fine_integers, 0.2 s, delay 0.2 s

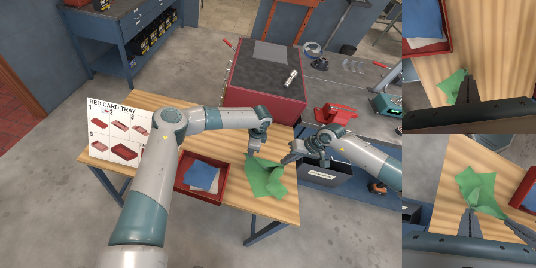R 719 -126 924, 7 22 -97, -23 95 20, 2. L 714 32 922, 8 -14 -99, 100 3 8, 1. Base. Camera 168 178 1650, 62 12 -78, 29 -95 8
71916,-12576,92443,-3362,30090,3201,235,71395,3170,92221,20773,21385,-629,128,0,0,0

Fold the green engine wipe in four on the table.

78723,-11575,85681,1126,29961,3330,0,78143,4672,85429,20579,21057,153,0,1,1,0
